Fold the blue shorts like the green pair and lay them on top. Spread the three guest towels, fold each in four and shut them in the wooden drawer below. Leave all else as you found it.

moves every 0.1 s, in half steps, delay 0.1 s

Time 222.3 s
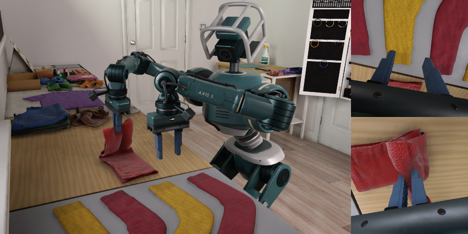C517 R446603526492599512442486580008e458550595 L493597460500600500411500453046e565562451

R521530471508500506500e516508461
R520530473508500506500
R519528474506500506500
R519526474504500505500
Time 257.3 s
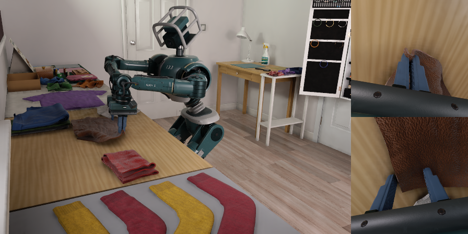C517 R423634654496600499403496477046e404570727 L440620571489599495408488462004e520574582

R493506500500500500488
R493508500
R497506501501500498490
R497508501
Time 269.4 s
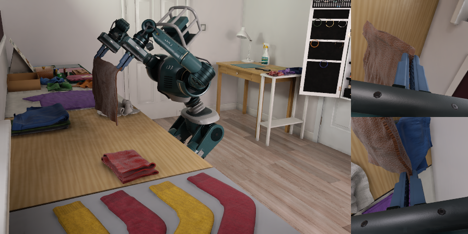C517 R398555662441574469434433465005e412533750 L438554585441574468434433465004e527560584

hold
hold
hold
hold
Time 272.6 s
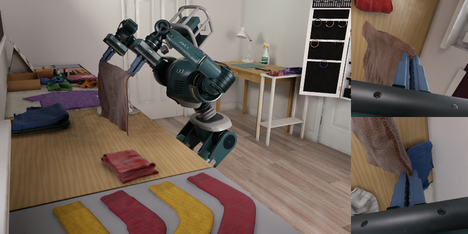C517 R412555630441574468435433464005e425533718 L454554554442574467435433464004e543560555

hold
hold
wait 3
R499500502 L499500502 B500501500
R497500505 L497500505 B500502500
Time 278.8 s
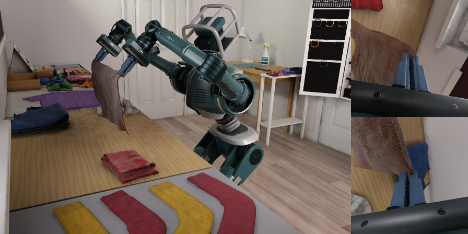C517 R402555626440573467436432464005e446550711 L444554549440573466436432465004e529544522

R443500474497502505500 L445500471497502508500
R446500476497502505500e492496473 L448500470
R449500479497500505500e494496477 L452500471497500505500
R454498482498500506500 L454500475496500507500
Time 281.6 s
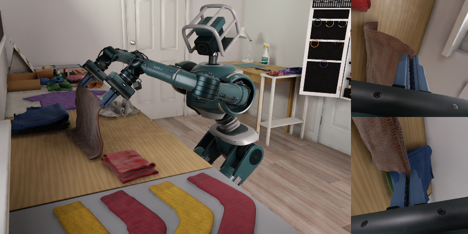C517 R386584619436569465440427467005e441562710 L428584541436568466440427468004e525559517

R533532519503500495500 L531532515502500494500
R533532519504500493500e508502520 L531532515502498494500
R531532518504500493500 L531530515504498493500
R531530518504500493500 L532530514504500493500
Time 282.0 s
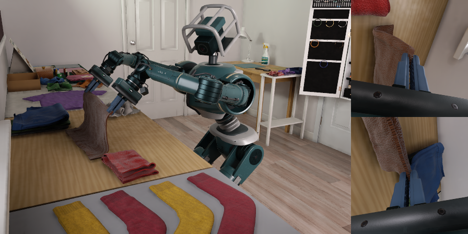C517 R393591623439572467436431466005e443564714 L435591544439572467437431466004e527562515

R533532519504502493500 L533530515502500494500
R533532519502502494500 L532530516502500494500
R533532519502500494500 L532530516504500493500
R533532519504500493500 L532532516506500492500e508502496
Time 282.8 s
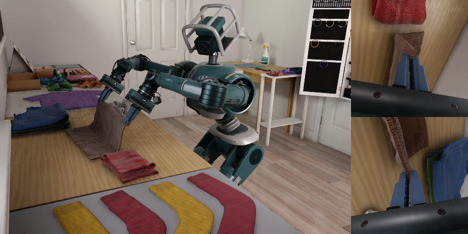C517 R407604630447580471430439462005e446568721 L449604552446579471430439463004e530565513

R534530518504502491500 L534530518506500492500
R533530519504502491500 L534530518506500492500
R533530519506500492500 L534530518504500491500
R534530518506500492500 L532530516504500491500
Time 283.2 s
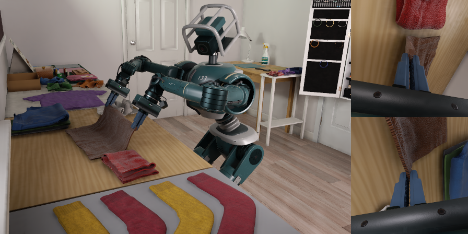C517 R414611634452584474426446461005e447570724 L457611556451584474427445460004e531567512

R534530518506500492500 L535530516504500491500
R534528518506500492500e507504514 L535528516504500491500
R533526519504500491500e510500514 L534526518506500492500
R531524518503500492500 L532526516506500492500
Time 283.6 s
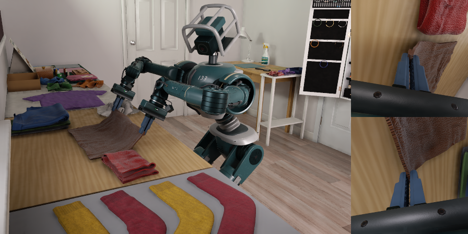C517 R422618638458588477423452458005e449572726 L464618560457587477423451459004e531570511

R532524516506500492500 L531526515504500491500
R532524516507500490500 L532524516505500489500e500502500
R532524516508500488500 L532522516506500487500
R531522518507500486500 L531520515507500486500
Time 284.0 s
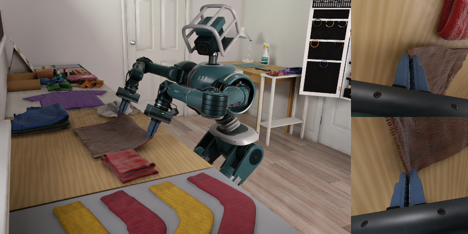C517 R429623642464591480420459457005e450573729 L471624564463591480420458457004e532572511

R529522517507500486500 L531522515508500484500
R529520517507500486500 L531520515507500486500
R531520515509500487500 L531520515507500486500
R531518515509500487500 L531518515507500486500
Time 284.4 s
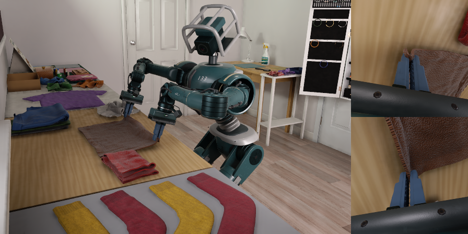C517 R436628646473595485416469455005e451574730 L478628567473595485416469455004e532573510

R526516515506500487500 L529516514507500486500
R515510510503500492500 L516510508
R505504503502500497500
hold
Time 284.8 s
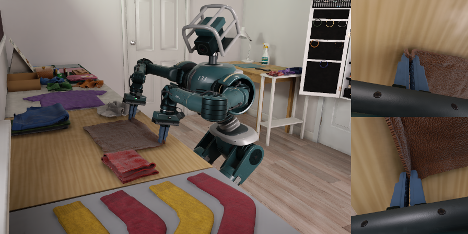C517 R441631649481598489414478454005e451575730 L483631570481598490414479454004e531575510

hold
R505500503501500498506 L506500502502500497510
R510500507503500495516 L511500505503500495516
R510498507503500495500 L511500505503500492500
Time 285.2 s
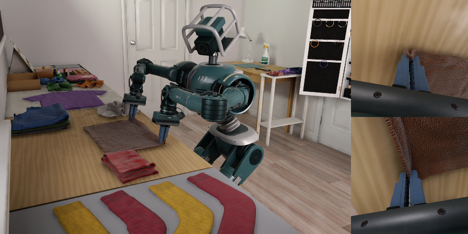C517 R442631649482598490414480454005e451575730 L484631570482598491414480454006e532575510

R508498503503500495517 L508498506503498492516
R508500503503500495500 L507498504503498495500
R508498503503502495510 L505498503503500495510
R506496502503502495500 L505498503503500495500
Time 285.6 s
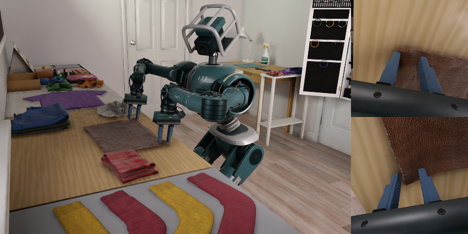C517 R444631650486599493413484453031e451575730 L486631571487599493413485453031e531575510

R502496501504500493500 L503496502503500495500
R500490500504500493500 L502490501503500492500
R503480499502500494504 L500480500503500492505
R501470498502500494500 L500472500503500495500
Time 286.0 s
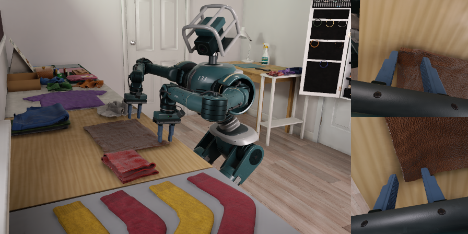C517 R444630650491599496412490453039e450574728 L487630572491600495413490452039e531575510

R498464499503500495503e497480491 L498466499503500495500
R497460498504500493500e495478489 L496458499503500492500
R497460498504500493500e495480489 L497458501502500494500
R499474497 L497474501502500497500
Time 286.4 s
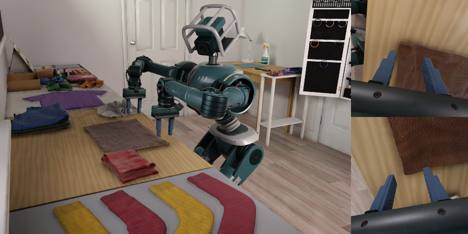C517 R444622650495600498412495453046e449570727 L486622572496600498412495452044e531572511

L498492499501500498503
L500500500500500500500
hold
hold
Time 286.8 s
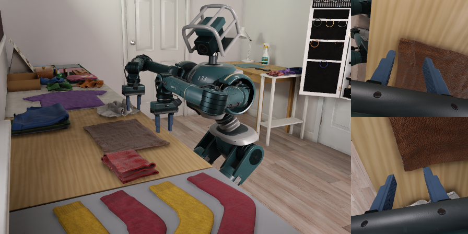C517 R444619650497600499412497453046e449569726 L486619572498600499412497452047e531570511

hold
R498510499 L500512500
R499522497 L499522502
R499526497 L499524502
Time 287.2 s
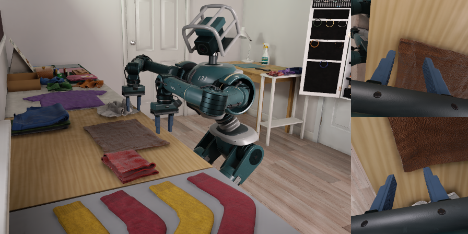C517 R444620650497600499412497453046e449569726 L486621572497600499412497452047e531571511

R499524497 L499524502
R499524497498500499500 L499524502e496506502
R498524496 L497524501e496506502
R498524496 L499524502e496510502
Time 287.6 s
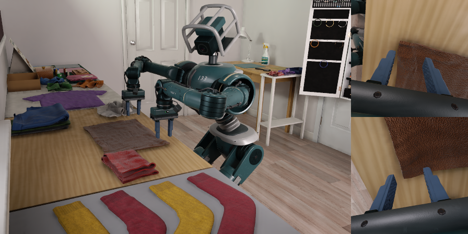C517 R444626649497600499412497453046e448571725 L485626572497600498412497452047e530573511

R501524496 L499524502e496512502
R501522496 L499524502e496510502
R499522497 L499522502
R499514497 L499512502
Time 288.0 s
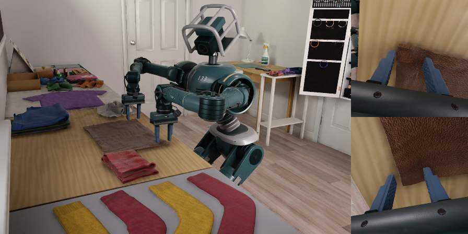C517 R444631648497600499412497453046e447572724 L485631573497600498412497452047e529575511

L500504500
hold
hold
R499500502
R499504502500498500500 L500502500
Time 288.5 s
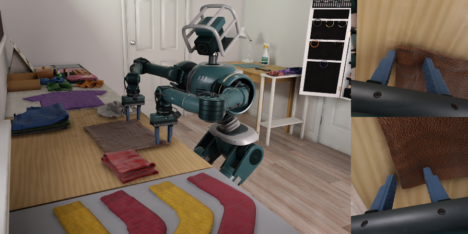C517 R444632648497600498412497453046e447573724 L485632573497600498412497452047e529576511

R500506500 L500506500499502502500
R500508500 L500508500
R500510500 L500508500
R500510500 L500508500
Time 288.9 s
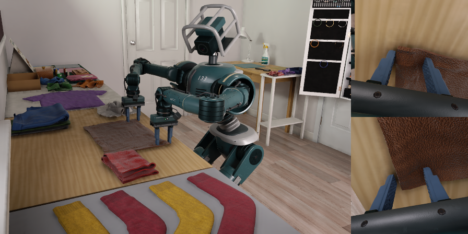C517 R443634648497600498412497452046e447573724 L485634573497600498412496453047e529577511

R500508500499500502500 L500508500
R500500500500500500500 L500500500
hold
hold
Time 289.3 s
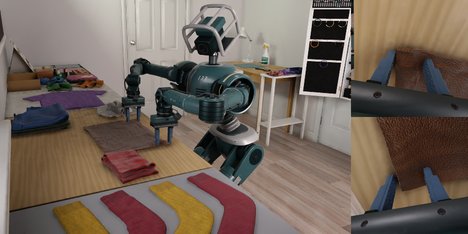C517 R443634648497600498412496452046e447574724 L485634573496600498412496453047e529577511

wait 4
R500502500 L500502500
R500504500 L500504500
R500506500 L500506500
R500506500500500500500
hold
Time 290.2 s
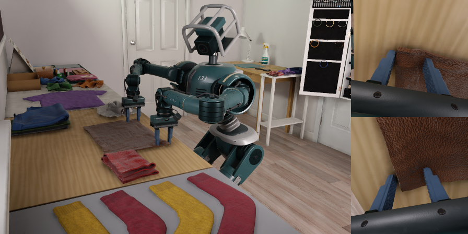C517 R443634648497600498412496452046e447574724 L485634573496600498412496453047e529577511

R500506500 L500506500
hold
R500506500500500500496 L500506500501500498495
R498506499 L498506499
R498508499501500498493 L497506498501500498492
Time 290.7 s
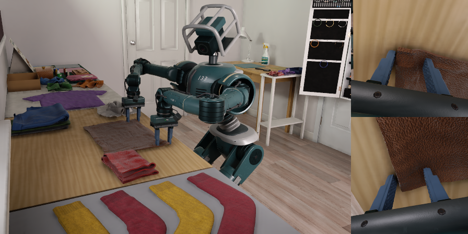C517 R443634648496600498412495453044e447574724 L485634573496600498412495453046e529577511

R497506498 L498506499
R498506499501500498496 L498506499500500500495
R496508499 L496506499
R496506499498500499495 L497506498501500498496
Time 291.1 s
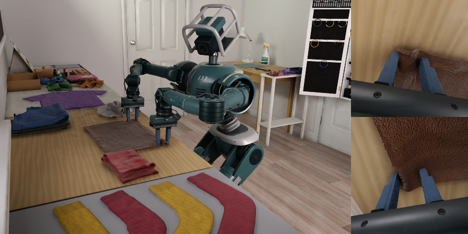C517 R442634647495600498412495453034e447574724 L484634572495600498412494453033e529577511

L495506497
R498506499500500500496 L497506498500500500496
R495508497 L495506497
R496506499500500500495 L497506498498500499496
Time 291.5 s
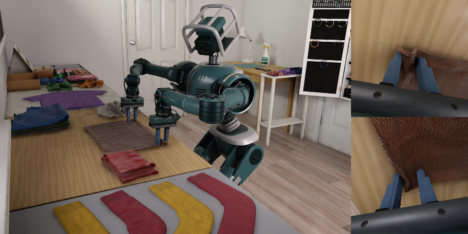C517 R442634647494600496412493453025e447574724 L483634572494600497412494453025e529577511

R494506498 L495508497
R494506498500500500495 L497506498499500502495
R495506497499500502500 L495506497
R496508499499500502495 L497506498499500502496
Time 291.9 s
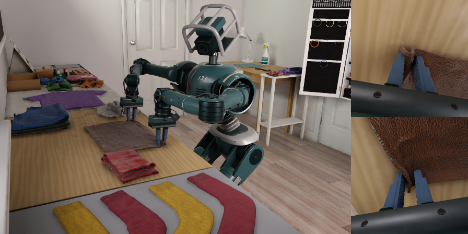C517 R441634646494600496412493453017e447574724 L482634571493600496412492453016e529577511

R494508498499500502500 L494506498499500502500
R494506498501500503496 L495506497499500502496
R494506498499500504500 L495506497498500503500
R494506498497500505497 L495506497497500505497
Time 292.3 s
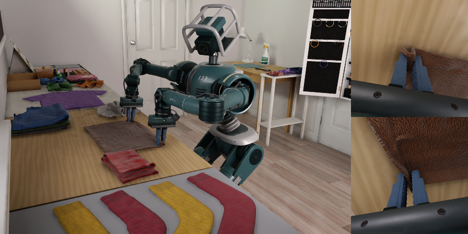C517 R440634646491600495413490452010e447574724 L481634571491600495412490453010e529577511

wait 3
R497508501
L498508499
hold
L498506499
hold
R497506501
hold
hold
L498508499
hold
L498506499
R498508499
hold
hold
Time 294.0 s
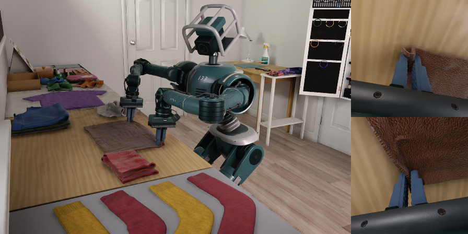C517 R439634645489599494413487453007e447574724 L481634571489599494412487453008e529577511

L498508499
R499506502
hold
L498506499
hold
R498508499
hold
hold
R499506502 L498508499
hold
hold
R497508501 L498506499
hold
hold
hold
R499506502 L498508499
hold
L498506499
R499508502
hold
hold
hold
L498508499
hold
L498506499
hold
hold
hold
hold
L498508499
hold
L498506499
hold
hold
hold
L498508499
hold
L498506499
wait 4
L498508499
hold
hold
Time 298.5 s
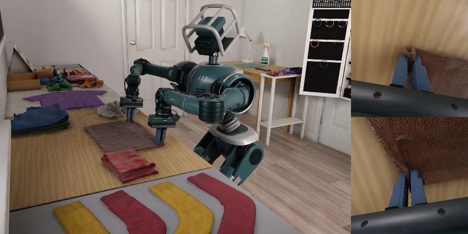C517 R439634645489599493413487453007e447574725 L481634571489599494412487453008e529577511

R496490499 L497490498
R494474498 L493474496
R493464496 L491466496
R493464496503502499500 L492464494
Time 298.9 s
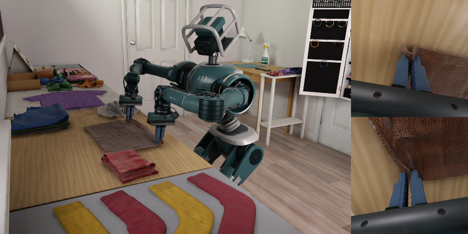C517 R438631645489599494413488453007e447574724 L480631570489599494412487453006e529576511

R489466495 L492464494
R487468494 L490468493501500498500
R488470492 L487470494
R488472492501500498500 L486472493501498498500
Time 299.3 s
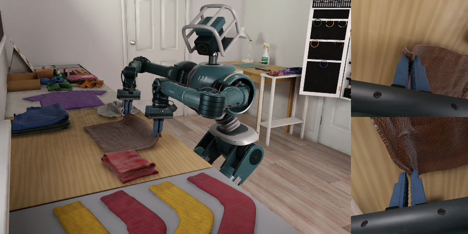C517 R436623644490599495412489453007e446571722 L478623569490599495412488453006e529572512

R486474493 L486474493
R482472491502500497500 L482472491502500497500
R479472488502500497500 L479472488
R477474487502500497500 L477472487502500497500
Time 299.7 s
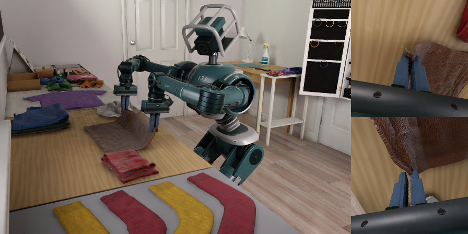C517 R433617642492600496412491453006e445569720 L474616567491600496412490453006e529570512

R474474488502500497500 L474474488501500496500
R473476487502500497500e493482478 L473476487501500496500
R472480484502500497500 L474478485502500497500
R472482484 L472482484502500497500
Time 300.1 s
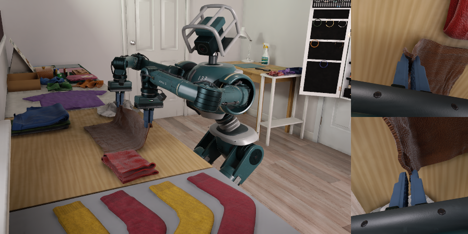C517 R427611639494600498412494453006e443566715 L469611564494600497412494453006e526568514

R473486487502500497500 L471486486502500497500
R473492487 L471492486502500497500e489488509
R474498485501500496500 L474498485502500497500e490494508
R474502485501500496500 L474500485501500496500
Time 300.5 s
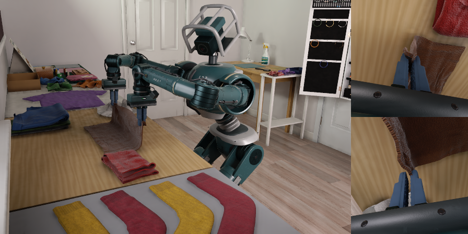C517 R421608635497600499412497453006e441564710 L462608561497600499412497453006e524566516

R473508487502500497500 L473506487501500496500
R471510486503500495500 L471510486503500495500
R471514486503500495500 L471514483503500495500
R471516486503500495500 L471518483503500495500
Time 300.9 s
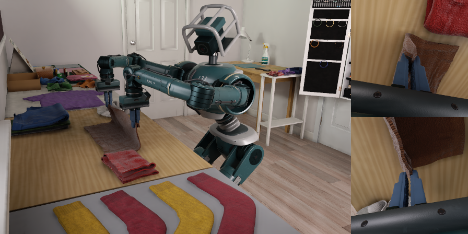C517 R415610632501600501412501453006e439564704 L456609557501600501412501453006e520567518

R471518486502500497500 L473518487502500497500
R471520486502500497500 L472520484501500496500
R473520487502500497500 L474520485502500494500
R476520486502500497500 L474520488503500495500
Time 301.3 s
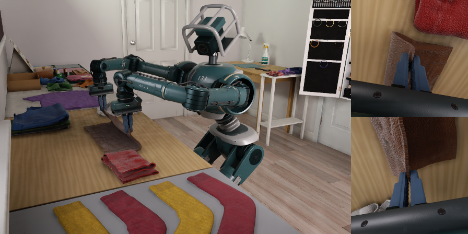C517 R409614629504600503412505453006e437566697 L450614554504600502412505453006e516570521

R477520487502500497500 L476520489502500497500
R476520489502500497500 L477522487
R478522490e495506475 L477522487501500498500
R479524488e497502479 L479524488
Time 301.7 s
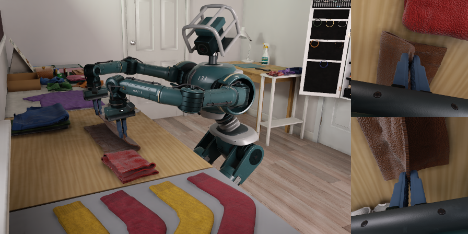C517 R404619626507600505412509453006e435568691 L444618551507600504412508453006e512572524

R481526490501500498500 L479526491501500498500
R482528491 L481528490
R482530491 L482530491
R481530492500500500500 L482530491501500498500
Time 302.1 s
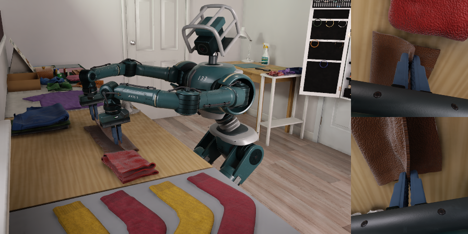C517 R399624624508600505412510453006e435570686 L440624549508600505412509453006e509575527

R484532492501500498500 L484532492
R486530493 L486530493
R492518494 L492518494
L497506498500500500500
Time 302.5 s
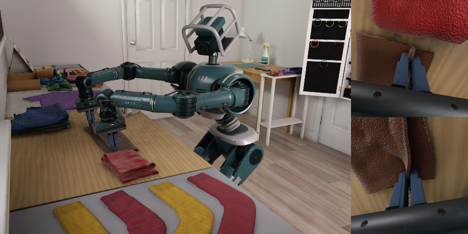C517 R396631622509599506412511453006e434574681 L437631547509599505412510453006e506579530

hold
hold
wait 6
R499498502 L500496500
R498494499499500502506 L500494500499500502505
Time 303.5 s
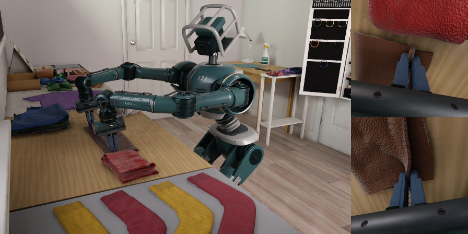C517 R396631622509599506412511453006e434574681 L436631547509599505412510453006e506579530

R498492499 L497494501
R498494499499500502506 L497494498499500502509e496488502
R496496499497500501500 L497494498499500502500
R497494498497500501506 L498496499499500502506
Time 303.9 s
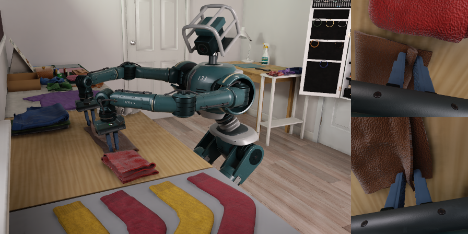C517 R395630622508600505412509453017e434573681 L436630546508600505412509453017e506577530

R497496498499500502500 L497496498499500502500
R497496498498500503506 L495496497499500502506
R495498497 L494498498499500502500
R494498498499500502503 L494498498498500503503
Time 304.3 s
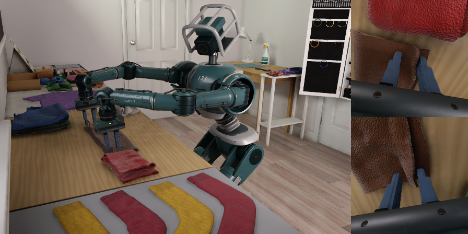C517 R395629621507600503412507453029e434573682 L435629546507600504412508453029e506577530

R493500496498500503500 L492498497497500505500
R489500495497500508500 L492500494496500507500
R482500491496500509500 L484502492496500509500
R476500486494500513500 L476502486495502511500
